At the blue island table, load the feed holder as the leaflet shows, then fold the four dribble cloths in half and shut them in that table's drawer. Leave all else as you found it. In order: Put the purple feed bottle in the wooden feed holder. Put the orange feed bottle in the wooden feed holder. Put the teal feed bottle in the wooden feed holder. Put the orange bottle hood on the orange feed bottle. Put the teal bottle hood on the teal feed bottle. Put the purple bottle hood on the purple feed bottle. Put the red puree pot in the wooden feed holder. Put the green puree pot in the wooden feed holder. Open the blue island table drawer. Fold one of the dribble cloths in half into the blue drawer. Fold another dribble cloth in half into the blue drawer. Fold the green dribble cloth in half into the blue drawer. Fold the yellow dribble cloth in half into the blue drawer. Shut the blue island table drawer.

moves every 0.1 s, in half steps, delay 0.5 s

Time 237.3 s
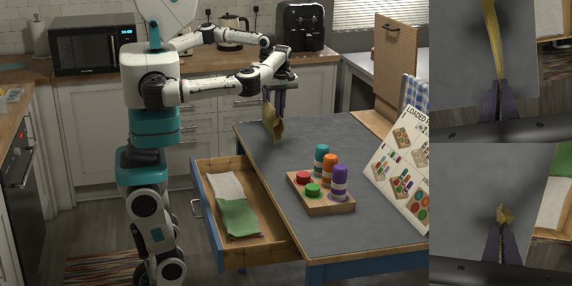C525 R560694731499600507402500483005e524634661 L552694778500600500402500482005e488627818

R481500491 L479500490
R459500483 L457500483
R449498478 L449498480e480492521
R449498478 L451498482e483490517
R451500480 L451500482
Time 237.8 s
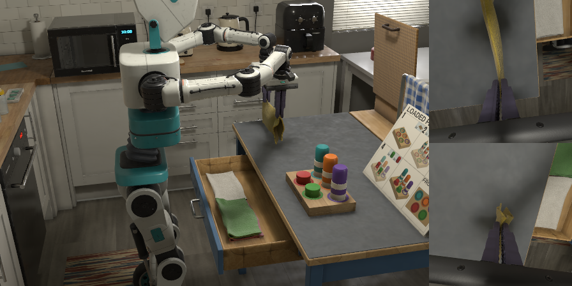C525 R560694731499600507402500483005e524634661 L552694778500600500402500482005e488627818

R451502480 L451500482
R451500480 L451500480
R452500476 L451500478
R456502465498500500500 L456502465
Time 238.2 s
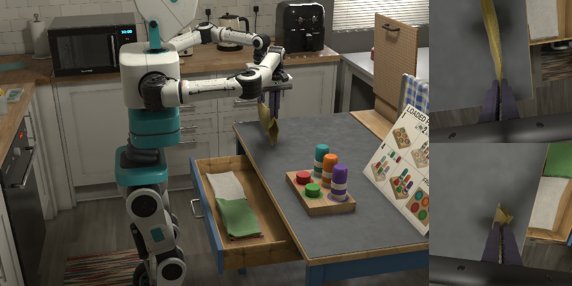C525 R553694728500600507402501483005e525634654 L545694775501600500402501482005e485626822

R459502451496500500500 L459502451
R460502443496500502500 L460504445e515488481
R460502443496500502500e489492453 L462504443
R460504443494500502500 L462502445
